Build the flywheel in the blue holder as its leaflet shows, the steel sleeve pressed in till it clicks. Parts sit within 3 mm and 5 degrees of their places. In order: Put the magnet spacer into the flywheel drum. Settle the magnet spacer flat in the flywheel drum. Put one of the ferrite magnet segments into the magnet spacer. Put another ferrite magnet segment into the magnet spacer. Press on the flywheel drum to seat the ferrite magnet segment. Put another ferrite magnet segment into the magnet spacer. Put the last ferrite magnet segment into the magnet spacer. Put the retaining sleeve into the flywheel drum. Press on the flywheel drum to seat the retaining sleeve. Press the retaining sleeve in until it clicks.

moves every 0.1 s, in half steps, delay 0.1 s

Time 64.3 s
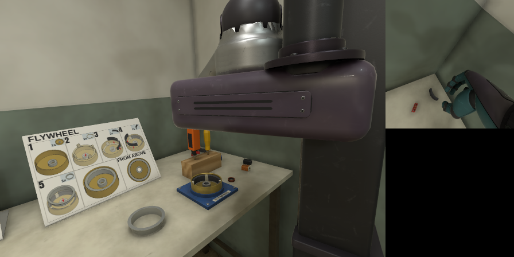C511 R510550518491600503537501593022t515528624i523565626m506565626r490540566l478539559e551446433

R503606540503548503500
R504610523503546503500
R501594508505538502500
R501570502504528500500
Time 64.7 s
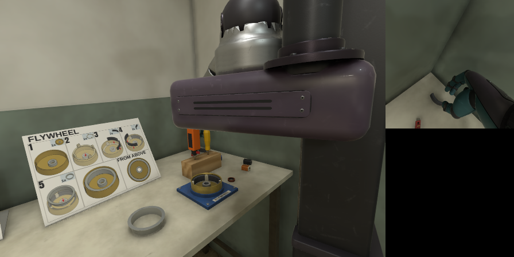C511 R511569524490599506561501579022t515528624i523565626m506565626r490540566l478539559e540465437

R502540499504516500500
hold
R501502497
hold
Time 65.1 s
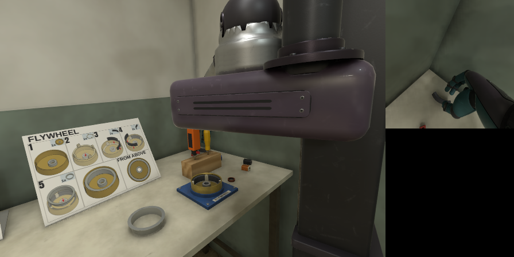C511 R511574525491599509566500575022t515528624i523565626m506565626r490540566l478539559e536470437

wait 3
R500496496
hold
R500496496
hold
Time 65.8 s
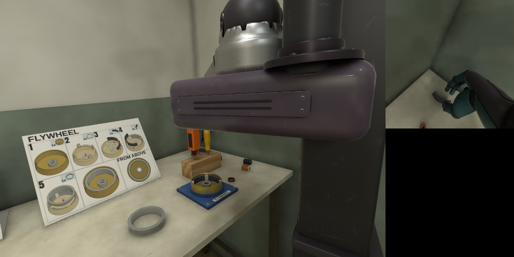C511 R511574524491599509566500575022t515528624i523565626m506565626r490540566l478539559e537470437

hold
R499514503497502497500m500501500
R498532505493502494500
R497548503
R500546500
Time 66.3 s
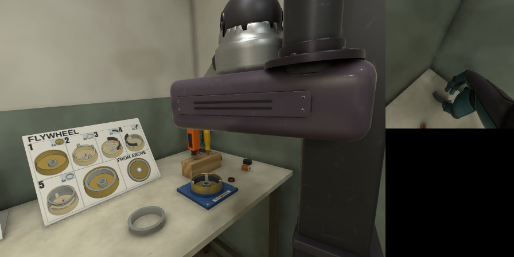C511 R511577525493600506567500574022t515528624i523565626m506566626r490540566l478539559e533476436

R501536497
R501522497
hold
hold
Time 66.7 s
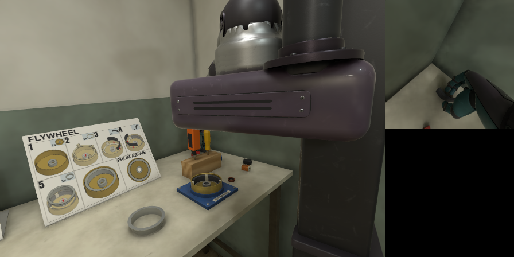C511 R511584525493600505567500574022t515528624i523565626m506566626r490540566l478539559e531481436

hold
R501498497
hold
Rt500504501i500494500m500494500
hold
Rt500505500i500494500m500494500
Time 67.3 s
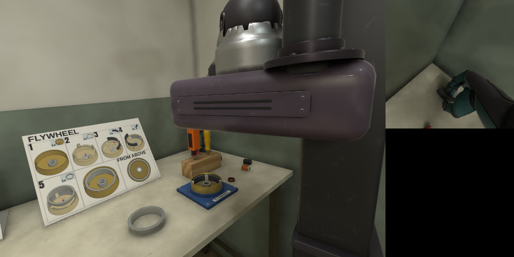C511 R511584525493600506567500574018t515530625i523563626m506563626r490540566l478539559e531481436

Rt500506499i500494499m500494499
Rt500506500i500494500m500494500
Rt500505500i500494500m500495500
Rt500501500i500499500m500499500
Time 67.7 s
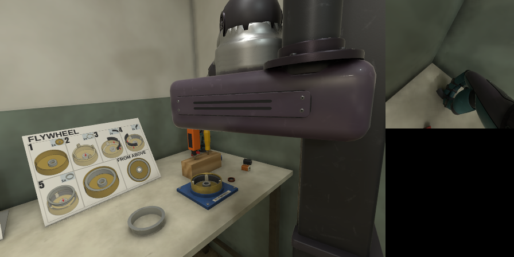C511 R511584525493600506567500574005t515536625i524556626m506556626r490540566l478539559e531481436

Rt500505498i499498498m500498498
Rt501510496i499496497m500496497r500500497l501500498
Rt501512496i499495498m500495497
R501494497r500500497l501500497
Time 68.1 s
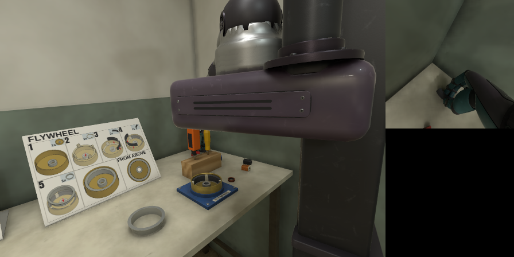C511 R511584525493600506567500574004t515537624i524556625m506556625r490540563l479539558e531481436

R501478497i499494499r500500497
R501456497i499494498r500500497l500500498
R504424494500502500500r500500497l500500498
R510400484
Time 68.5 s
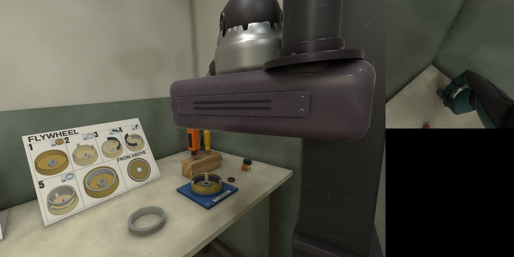C511 R511578525493600506567500574004t515537624i524555625m506556625r490540560l479539555e533475436

R528392465r500501497l500501498
R546400442500502500500
R567428419l500501498e583392480
R580454405498504501500r499501498l500501498
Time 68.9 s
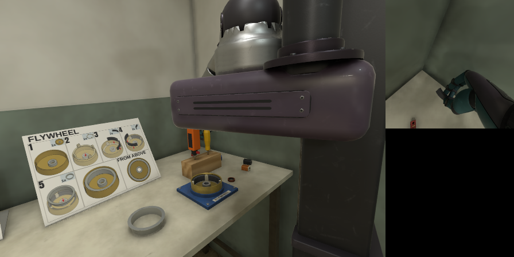C511 R517561517494600507568500573004t515537624i524555625m506556625r491541558l479540553e545454435

R587480397
R588490394
R587498392498502501500r500502499l500501499e568444465
R586498393e566450461
